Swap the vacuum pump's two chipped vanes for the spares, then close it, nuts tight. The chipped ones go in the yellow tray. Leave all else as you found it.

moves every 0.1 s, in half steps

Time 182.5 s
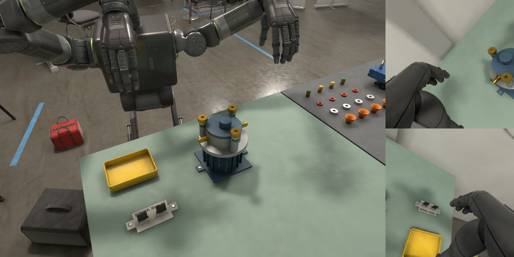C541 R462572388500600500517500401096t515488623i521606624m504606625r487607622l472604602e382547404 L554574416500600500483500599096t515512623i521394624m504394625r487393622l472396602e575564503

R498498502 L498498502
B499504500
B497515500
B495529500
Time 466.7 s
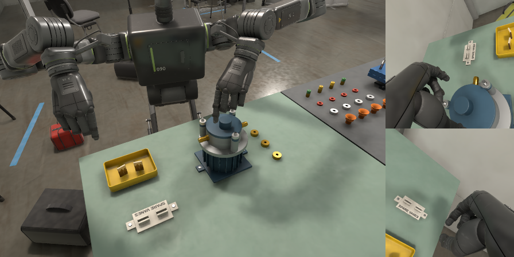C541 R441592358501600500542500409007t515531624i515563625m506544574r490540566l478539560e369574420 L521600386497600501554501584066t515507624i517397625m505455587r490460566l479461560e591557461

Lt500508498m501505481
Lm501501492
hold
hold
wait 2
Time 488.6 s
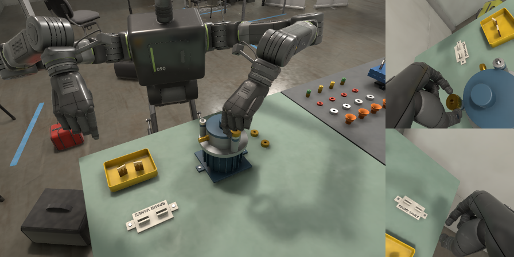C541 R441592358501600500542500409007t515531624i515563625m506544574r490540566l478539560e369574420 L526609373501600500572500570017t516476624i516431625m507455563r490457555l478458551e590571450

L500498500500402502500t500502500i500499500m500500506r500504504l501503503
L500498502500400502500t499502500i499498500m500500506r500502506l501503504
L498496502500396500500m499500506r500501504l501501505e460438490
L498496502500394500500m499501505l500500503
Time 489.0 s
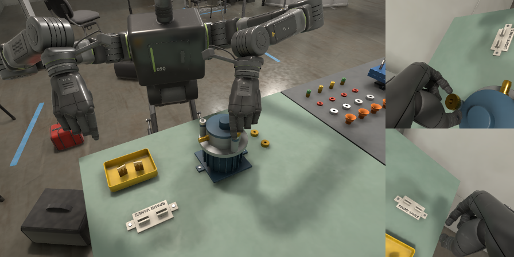C541 R441592358501600500542500409007t515531624i515563625m506544574r490540566l478539560e369574420 L526609373499600500512500599020t515478624i515430625m507456570r490460561l479461555e587560452

L500496500500388498500r500500502l500500502
L500498502500382498500m500500502l500500502e412450453
L500498502500380498500r500500502
L500498502500380500500r500500502l500500502e396468448
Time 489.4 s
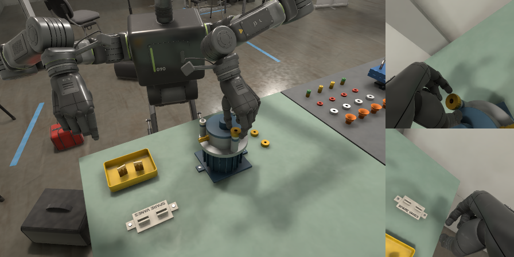C541 R441592358501600500542500409007t515531624i515563625m506544574r490540566l478539560e369574420 L526609373500600500448500585020t515478624i515429625m506457573r490460563l478461558e571550444

L500498502500382500500m500500501r500500502e392478450
L500498502502380500500r500500502
L500498504502380500500l501500501
L500500504502382500500e416532451
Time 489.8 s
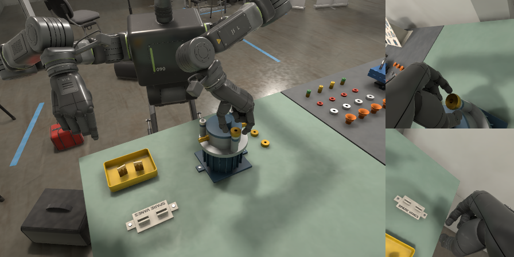C541 R440592358501600500542500409007t515531624i515563625m506544574r490540566l478539560e369574420 L526609373500600499401500510020t515478624i515429625m506457574r490460566l478461559e552549435

L502500504502386500500e422534457
L500500504502394500500e417522471
L500498504500426500500e435508485
hold
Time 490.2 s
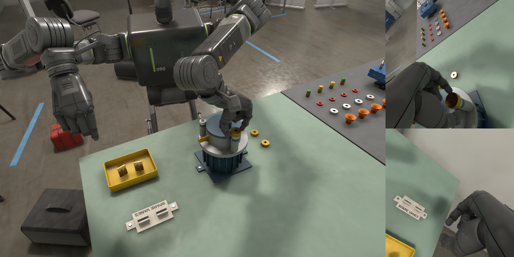C541 R441592357501600500542500409007t515531624i515563625m506544574r490540566l478539560e369574420 L526609373500600500417500444020t515478624i515429625m506457574r490460566l479461560e537553429

hold
L504500504500500502500
hold
hold
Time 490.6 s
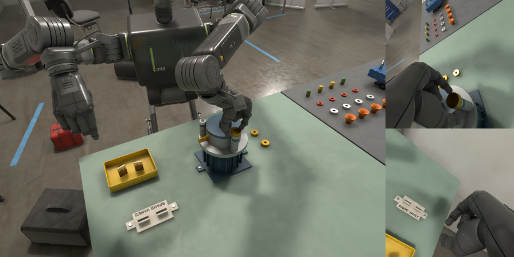C541 R441592358501600500542500409007t515531624i515563625m506544574r490540566l478539560e369574420 L526609373500600500419500442020t515478624i515429625m506457574r490460566l479461560e537553429

L500498502
Lt500499500
L502496502500502500500t500494500i500505500
L504496502500506500500t500489501i501510501
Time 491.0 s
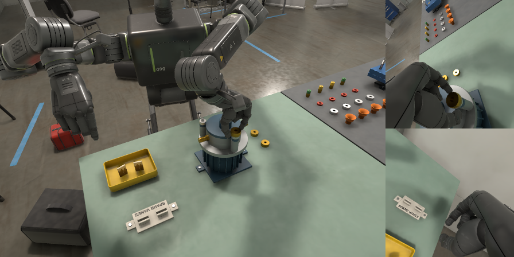C541 R441592358501600500542500409007t515531624i515563625m506544574r490540566l478539560e369574420 L526609373500600500419500442018t515476624i515430625m506457574r490460566l479461560e537553429

L502498502500510500500t500490500i501510500
L502498502500514500500t500501499i500501499
L502500502500544500500t500497498i501505498m500500498r500500498l500500498
L502500502500582500500t501492497i502509497m500500497r500500497e533456533
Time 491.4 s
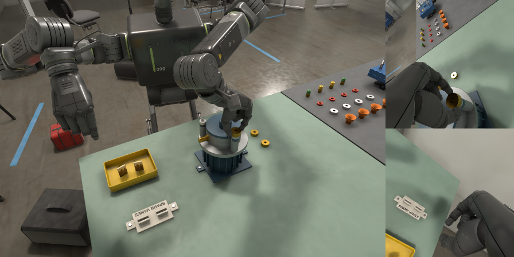C541 R441592358501600500542500409007t515531624i515563625m506544574r490540566l478539560e369574420 L526609373500600500411500454013t515472624i515432625m506457574r490460565l479461559e538551430

L502498504500610500500m500500497l501500497
L502498504500618500500t500490498i501512497m500500497r500500497e578468543
L502498502498620500500m500500497r500500497l501500497
L502498500498618500500m500500497
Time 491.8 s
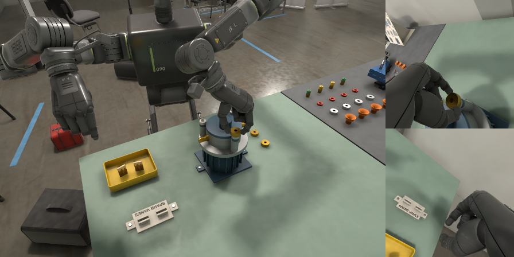C541 R440592358501600500542500409007t515531624i515563625m506544574r490540566l478539560e369574420 L526609373500600500404500529012t515471624i515433625m506457569r491460562l480461556e553544439

L500496502500618500500i502510498m500500497r499500497l500500498
L500498502500616500500t501489497m500500497l500500498e600516550
L500498502500618500500m500500497r500499497l500500498
L500498502500618502500e596544546
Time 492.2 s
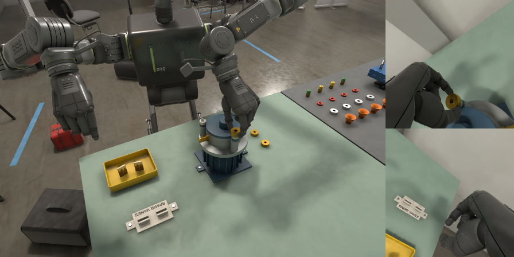C541 R441592358501600500542500409007t515531624i515563625m506544574r490540566l478539560e369574420 L526609373501600500454500589012t515472624i515433625m506457566r490460558l479461553e572546449

L502498502500614502500m500499498r500499498l500499498
L500498502498606502500
L500498502498602500500
L500498500498598500500m500499499r499498499l500499499
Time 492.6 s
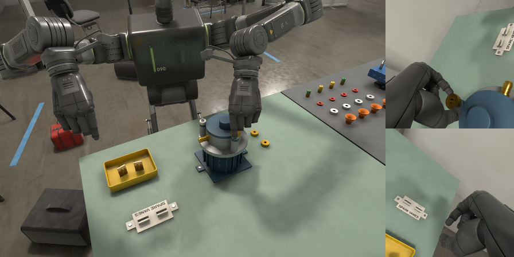C541 R441592358501600500542500409007t515531624i515563625m506544574r490540566l478539560e369574420 L526609373500600500526500597012t515472624i515433625m506456564r490459557l479460551e587558454

L498498500500598500500e529592479
L500498502500598500500e511596464
L500498502500602500500
L498498502500606500500
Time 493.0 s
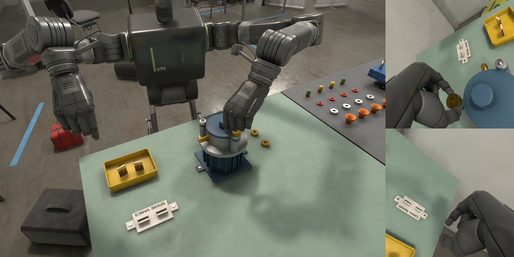C541 R441592358501600500542500409007t515531624i515563625m506544574r490540566l478539560e369574420 L526609373500600500575500566013t516472624i516434625m506455563r490457556l478459551e590574449

L498498502500612500500
L498498502500618500500e423516421
L498498502500620498500
L498498504502590498500
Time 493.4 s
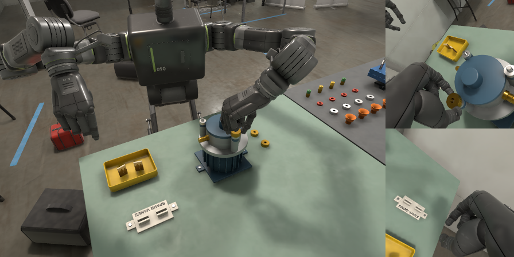C541 R441592358500600500542500409007t515531624i515563625m506544574r490540566l478539560e369574420 L526609373500600499599500487013t517472624i516433625m506455563r490457556l478459551e577579436

L496498504502544500500
L498498504502514498500
hold
hold
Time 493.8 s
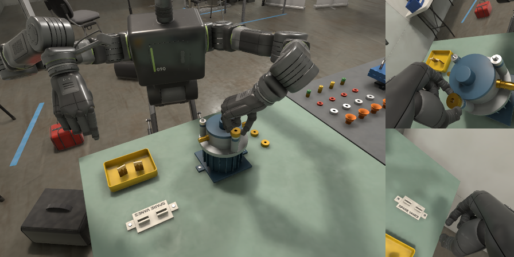C541 R441592358501600500542500409007t515531624i515563625m506544574r490540566l478539560e369574420 L526609373499600499594501467013t517472624i516434625m506455563r490457556l478459551e572579432

L498498504500492498500t499493498i501506498
L498498504500478500500t500498500i500501500
L500498502500442500500t500501500i500499500e549498534
L500498502500408500500i500498500
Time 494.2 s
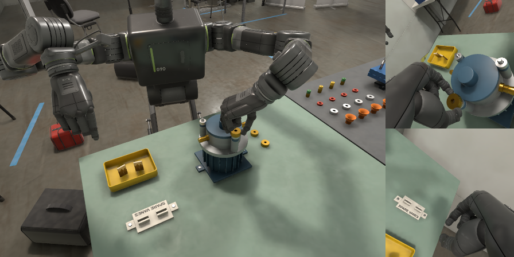C541 R441592358501600500542500409007t515531624i515563625m506544574r490540566l478539560e369574420 L526609373500600500599500483015t516474624i516433625m506455563r490457556l478459551e576579435

L502496504500386500500t501501500i500497500
L500496506500382502500t501501500i500497500e567472573
L500496504498390502500t501501499
Re502498498 L500498502498396502500t500502500m500500501r500500501l500500501e526444551
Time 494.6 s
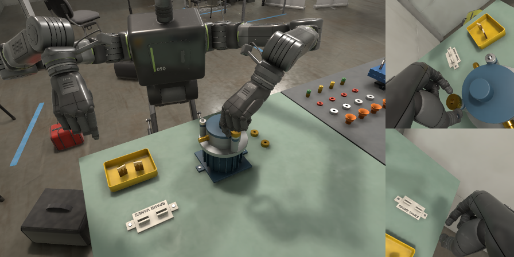C541 R441592358501600500542500409007t515531624i515563625m506544574r490540566l478539560e369574420 L526609373500600500583500556018t517476624i516430625m506455563r490457556l478459551e589574448

L500500502500400500500m500501503r500501502
L500498502500400500500t499501500i500499500m500501506r500501504l500501503
L498498502500398500500m500500506l501502506
L498496502498396502500t499500500m500500506r500501506l501501503e460440490
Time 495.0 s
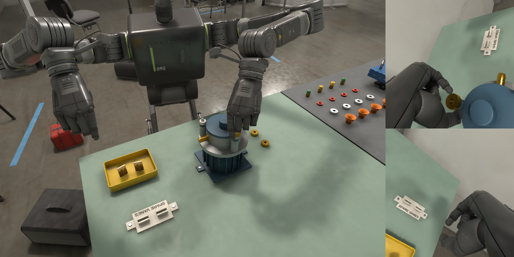C541 R441592358501600500542500409007t515531624i515563625m506544574r490540566l478539560e369574420 L526609373500600500529499596020t516477624i516429625m506456569r490458560l478460554e589563453

L498496502498394500500m500501505l500500502
L500496502500388500500t499501500i499500500r500501504l500500502
L500496502500382500500m500500502r500500502e410450450
L500498502500380500500r500500502
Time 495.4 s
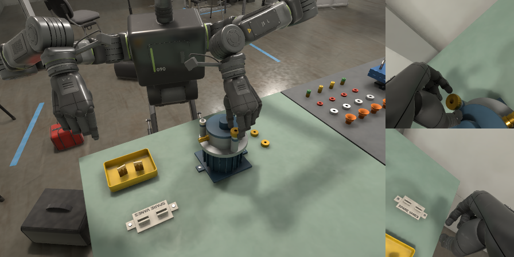C541 R441592358501600500542500409007t515531624i515563625m506544574r490540566l478539560e369574420 L526609373499600500457500590020t515478624i515429625m506457573r490459565l478460557e577553447

L500498502500380500500l501500502e392466446
L500500502502382500500e392480448
L500498502502380500500
L500498504502380500500
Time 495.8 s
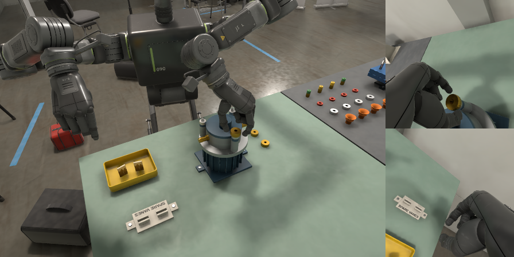C541 R441592358501600500542500409007t515531624i515563625m506544574r490540566l478539560e369574420 L526609373500600499408500540021t515478624i515428625m506456574r490459566l479461559e557548437

L500500504502382500500e416532451
L500500504502386500500e420534457
L500500504502392500500e413520471
L500498504500426500500e437508486
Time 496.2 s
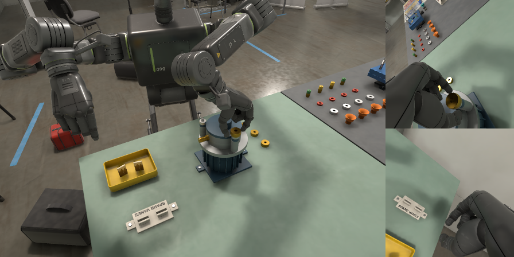C541 R441592357501600500542500409007t515531624i515563625m506544574r490540566l478539560e369574420 L526609373500600500411500455021t515478624i515428625m506456574r490459566l479461559e541553430

L500494502498466500500
hold
hold
hold
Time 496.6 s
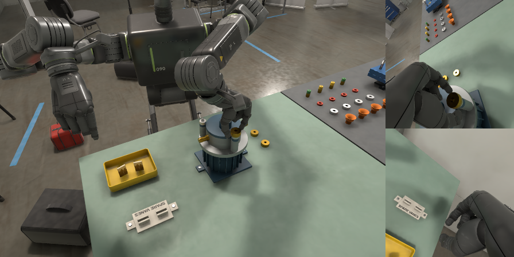C541 R441592358501600500542500409007t515531624i515563625m506544574r490540566l478539560e369574420 L526609373500600499419500442021t515478624i515428625m506456574r490459566l479461559e537553429

hold
L502498502500504500500t500499500i500501500
L502498504500506500500t500493500i500507500
L504498504500510500500t500489500i501512500
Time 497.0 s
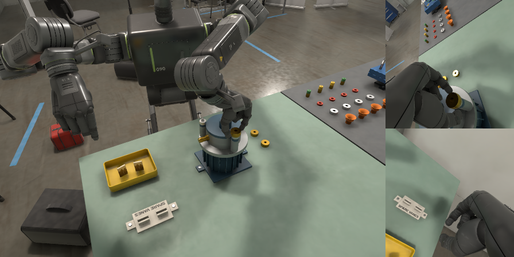C541 R441592358501600500542500409007t515531624i515563625m506544574r490540566l478539560e369574420 L526609373500600500418500443018t515476624i515430625m506456574r490459566l479461559e537553429

L502498504500518500500t500492500i501508500
L502500502500552500500t500500499i501503498r500500499e515472519
L502500502500590500500t500495498i501507497m500500497r500500497l500500498
L502498502500612500500t500493497i501510496
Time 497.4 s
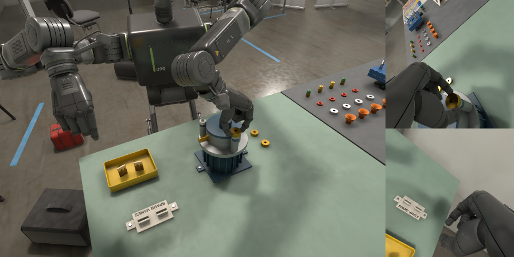C541 R441592357501600500542500409007t515531624i515563625m506544574r490540566l478539560e369574420 L526609373500600500404500473013t516473624i515433625m507456573r490459565l479460559e541548433

L500496504500618500500t500492498i501509498m500500497r500500497l501500497e582474541
L500496502500618500500t500491498i501510498m500500497r500500497
L502496502500616502500m500500497l501499498
L502496502500616502500m500500497r500500497l500500498e600504552
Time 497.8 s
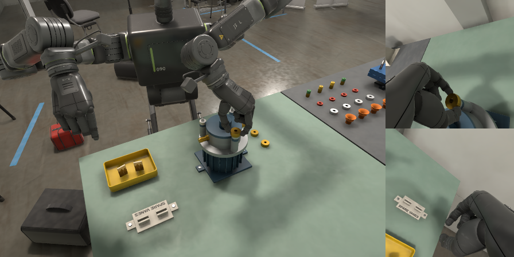C541 R441592358501600500542500409007t515531624i515563625m506544574r490540566l478539560e369574420 L526609373500600500414500551012t516472624i515434625m507456569r490460561l479460556e559544442

L502498504500618500500m500500497l500500498
L500498504498618500500m500500497r500499497l500500498e600532550
L500498502498618500500
L502498502500610502500m500500497r500499498l500499498
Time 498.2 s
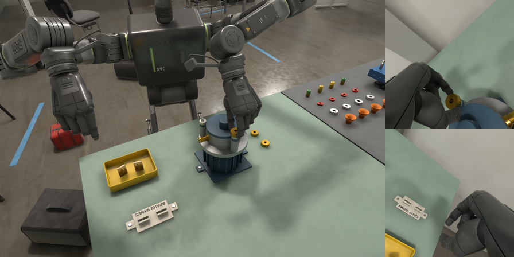C541 R441592358501600500542500409007t515531624i515563625m506544574r490540566l478539560e369574420 L526609373501600500476500597012t516472624i515434625m507456565r490459558l479460553e578549451

L502498502500606502500e567562525
L502498502500602500500m500499498r500499498
L500496502498598500500e538580493
L500498502500596500500e527600473
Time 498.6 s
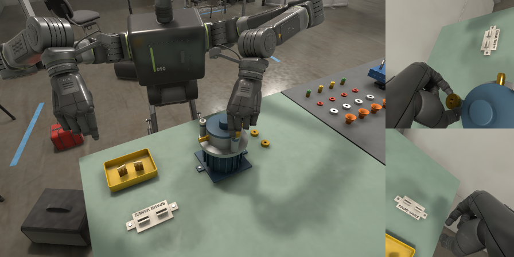C541 R441592358501600500542500409007t515531624i515563625m506544574r490540566l478539560e369574420 L526609373501600500544500590013t516473624i515434625m507455563r490458556l478459552e589562454

L502498502500600500500
L500498502500602500500
L500496502500608500500
L500498502500614500500
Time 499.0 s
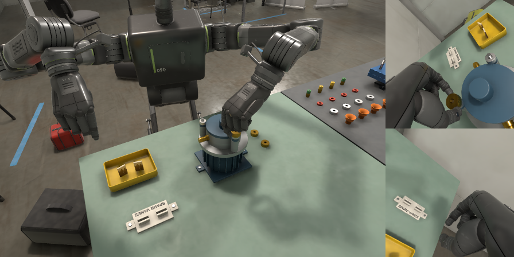C541 R441592358501600500542500409007t515531624i515563625m506544574r490540566l478539560e369574420 L526609373500600500591500541013t517472624i515434625m507455563r490458556l478459552e588577446

L500498502500618500500e421518423
L498498502500614498500
L498496502500578498500t498491497i502510497r500499499l500499499
L498498502502538498500
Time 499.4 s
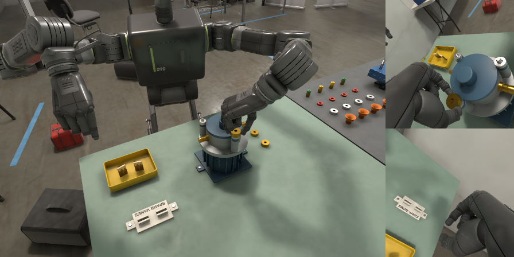C541 R441592358501600500542500409007t515531624i515563625m506544574r490540566l478539560e369574420 L526609373499600499596501471013t517473624i515434625m507455563r490458556l478459551e574579433

hold
L500496504500502498500
hold
hold
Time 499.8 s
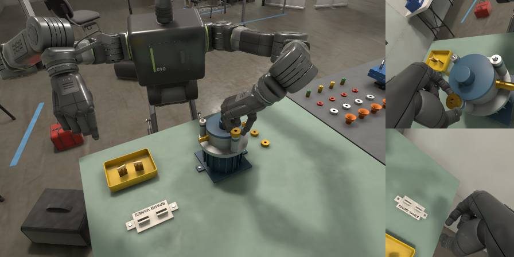C541 R441592358501600500542500409007t515531624i515563625m506544574r490540566l478539560e369574420 L526609373499600499594500467013t516473624i515434625m507455563r490457555l478458551e572579432

L500496502500492498500t499494499i501505499
L500496502500478500500t500499500i500501500
L500496502500442500500t500501500i500499500e549496536
L502498502500408500500t501501500i500498500
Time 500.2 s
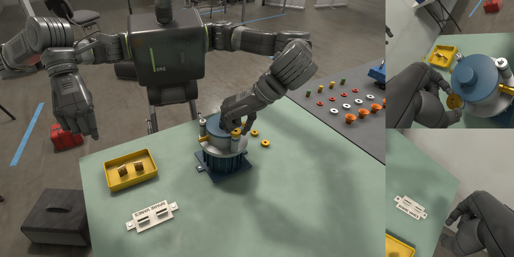C541 R441592358501600500542500409007t515531624i515563625m506544574r490540566l478539560e369574420 L526609373500600500597500477015t516474624i516434625m507455563r490457555l478458551e576579435

L502498504500388500500t501501500i500498500
L502500504500382502500e567474573
L500498502498388502500i500499500
L500498502498394500500t499501500i500498500m500501504r500501502l500501501e526444549
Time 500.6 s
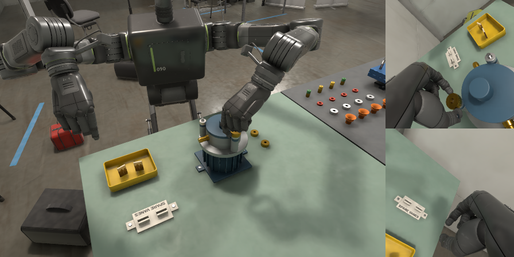C541 R441592358501600500542500409007t515531624i515563625m506544574r490540566l478539560e369574420 L526609373500600500582500557017t517475624i516431625m507455563r490457555l478458551e590574448

L498498502498400500500
L498496502500402502500t499502500m500500506r500502506l501502505e493440522
L498500504500402502500m500500506r500501504l501501504
L500498502500398500500i499499500m499500506l501502504
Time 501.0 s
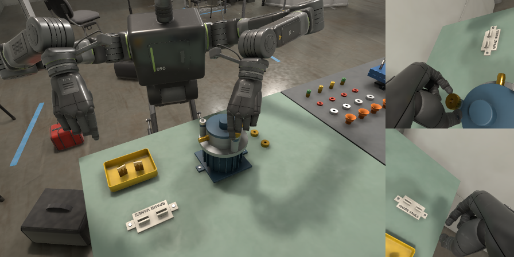C541 R441592358500600500542500409007t515531624i515563625m506544574r490540566l478539560e369574420 L526610373500600500529500596019t516477624i516430625m507456569r490459561l478460555e589563453

L500496500500394500500r500500502l501502503e445444474
L500496502500388500500
L500496502500384500500m500500502r500500502l500500502e414450453
L500498502500380500500r500500502
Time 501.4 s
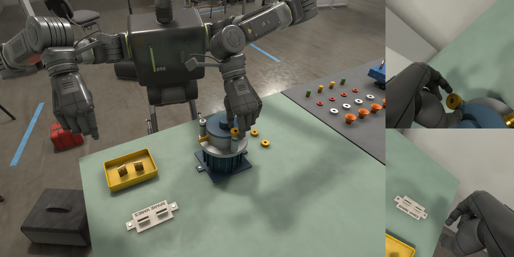C541 R441592358501600500542500409007t515531624i515563625m506544574r490540566l478539560e369574420 L526609373499600500457500590020t516477624i515429625m506456573r490459563l479462558e577553447

L500498502500380498500e394468446
L500500502502380498500t499500500r500500502l500499501e390478448
L500498502502380500500
L498498504502380500500
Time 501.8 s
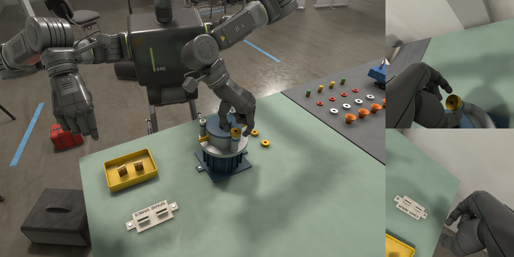C541 R441592358501600500542500409007t515531624i515563625m506544574r490540566l478539560e369574420 L526609373500600499405500531020t515477624i515429625m506456574r490459565l479461559e557548437

L500500506502380500500r500501501e416532451
L500500504502382500500e418534457
L502500504502392500500e415520471
L500498504500426500500e433506485
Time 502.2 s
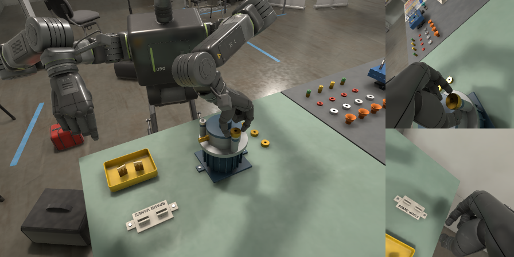C541 R441592357501600500542500409007t515531624i515563625m506544574r490540566l478539560e369574420 L526610373500600500411500454020t515477624i515429625m506456574r491460566l479461559e541554429

L500494502498468500500
hold
hold
hold
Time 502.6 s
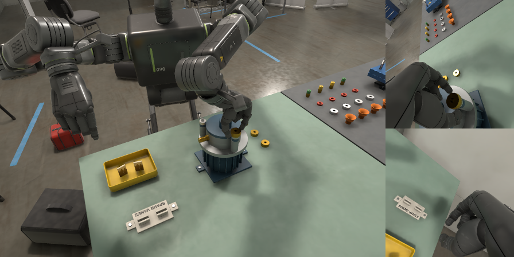C541 R441592358501600500542500409007t515531624i515563625m506544574r490540566l478539560e369574420 L526609373500600500419500442020t515477624i515429625m506456574r491460566l479461559e537553429

hold
hold
L502500502
hold
hold
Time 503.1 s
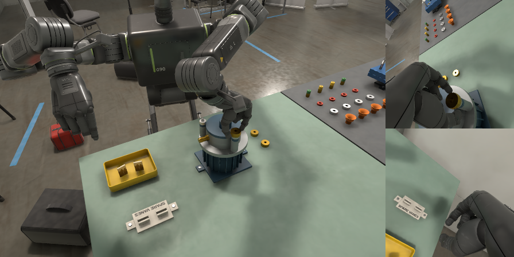C541 R441592358501600500542500409007t515531624i515563625m506544574r490540566l478539560e369574420 L526609373500600500419500442020t515477624i515429625m506456574r491460566l479461559e537553429

hold
L502498504500502500500t500496500i500504500
L502496504500506500500t500491500i501510500
L502496504500510500500t500489500i501511500
L502498502500518500500t500498500i500503499m500500499
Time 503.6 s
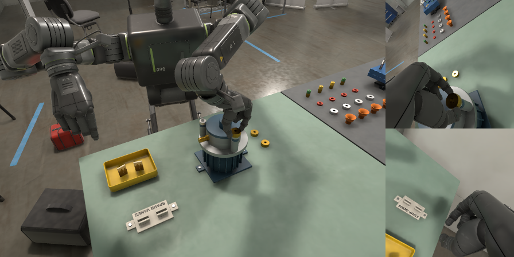C541 R441592358501600500542500409007t515531624i515563625m506544574r490540566l478539560e369574420 L526609373500600500417500445013t515473625i515433626m506456574r491460566l479461559e537553430

L502498502500552500500t500495498i501506497m500500497r500500498l500500498
L502500502500590500500t501491497i502510497r500500497l501500497e541456536
L502498504500612500500m500500497
L502498504500618500500t500490498i501511498m500500497r500500497l501499497e584472543
